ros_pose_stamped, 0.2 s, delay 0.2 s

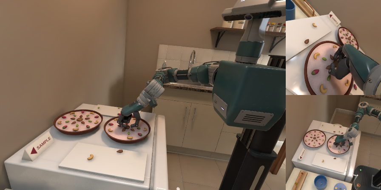R 471 -17 48, 1 -1 -100, 98 22 0, 8, tips 17 31 107, 18 63 108, 7 44 72, -9 39 63, -22 40 56. Base. Camera 369 579 432, 7 -94 -33, -99 -11 9
pose: {position: {x: 0.4708, y: -0.0169, z: 0.0484}, orientation: {x: 0.626, y: 0.780, z: -0.001, w: 0.005}}
gripper: {position: 0.0076}
thumb: {thumb_x: 0.0174, thumb_y: 0.0306, thumb_z: 0.1067}
index: {index_x: 0.0178, index_y: 0.0630, index_z: 0.1084}
middle: {middle_x: 0.0066, middle_y: 0.0435, middle_z: 0.0722}
ring: {ring_x: -0.0095, ring_y: 0.0391, ring_z: 0.0628}
little: {little_x: -0.0217, little_y: 0.0399, little_z: 0.0561}
base: {forward: 0.0000, left: 0.0000, turn_left: 0.000}

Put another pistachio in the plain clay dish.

pose: {position: {x: 0.4946, y: -0.1294, z: 0.0506}, orientation: {x: 0.631, y: 0.776, z: -0.005, w: 0.005}}
gripper: {position: 0.0079}
thumb: {thumb_x: 0.0172, thumb_y: 0.0308, thumb_z: 0.1067}
index: {index_x: 0.0178, index_y: 0.0630, index_z: 0.1083}
middle: {middle_x: 0.0066, middle_y: 0.0436, middle_z: 0.0737}
ring: {ring_x: -0.0095, ring_y: 0.0393, ring_z: 0.0657}
little: {little_x: -0.0218, little_y: 0.0399, little_z: 0.0589}
base: {forward: 0.0000, left: -0.0001, turn_left: 0.000}
